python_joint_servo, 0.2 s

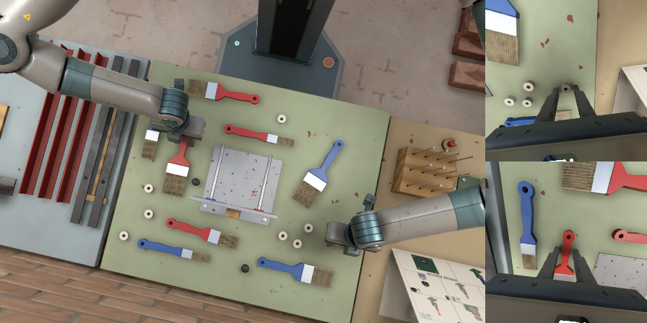R joints 75 42 -123 121 45 -62 -84, 450 -224 19, 14 0 -99, 1 100 0, 36. L joints 79 37 -120 91 64 -49 -111, 640 257 22, 21 0 -98, 0 100 0, 38. Torso joints 846. Base. Camera 594 -15 1166, -10 -3 -99, -22 98 -1
right.servo_j([1.311, 0.741, -2.154, 2.104, 0.791, -1.075, -1.468])
right.gripper.move(0.036)
left.servo_j([1.386, 0.646, -2.095, 1.595, 1.120, -0.856, -1.929])
left.gripper.move(0.038)
torso.move(0.846)
base.move(0.000, 0.000, 0.000)

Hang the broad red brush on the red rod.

right.servo_j([1.301, 0.741, -2.154, 2.099, 0.772, -1.071, -1.462])
right.gripper.move(0.000)
left.servo_j([1.378, 0.643, -2.095, 1.585, 1.120, -0.850, -1.933])
left.gripper.move(0.000)
